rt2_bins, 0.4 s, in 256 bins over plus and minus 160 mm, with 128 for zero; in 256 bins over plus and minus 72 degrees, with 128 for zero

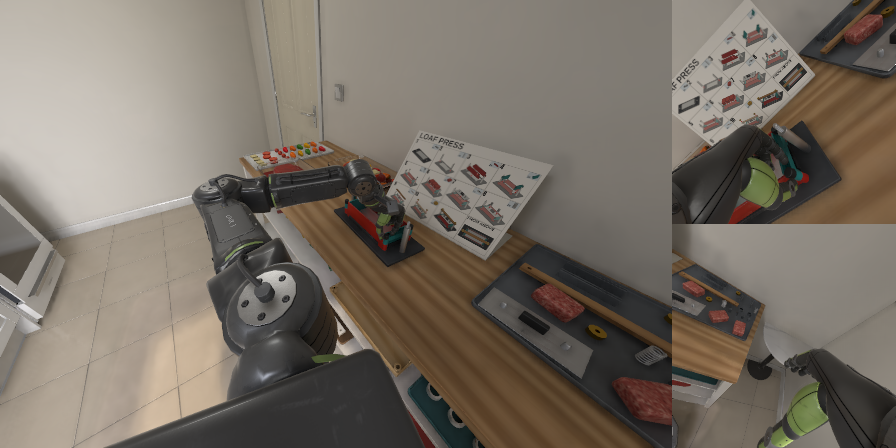R 279 -285 365, 0 0 -100, 100 0 0, 96, tips 15 -12 123, 21 106 124, 4 106 125, -13 107 122, -28 104 102. L 354 509 80, 0 2 -100, -99 -16 0, 12, tips 15 -28 124, 15 -66 125, 6 -44 70, -10 -41 61, -21 -40 55. Base. Head 71 37. Camera 48 83 497, 26 75 -61, 94 -33 0

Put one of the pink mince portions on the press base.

0 128 128 128 128 128 128 0 128 128 128 128 128 128 128 128 128 128 128 128 128 128 128 129 128 165 128 128 128 226 128 128 128 128 128 128 128 128 130 128 129 131 128 129 130 128 128 128 128 128
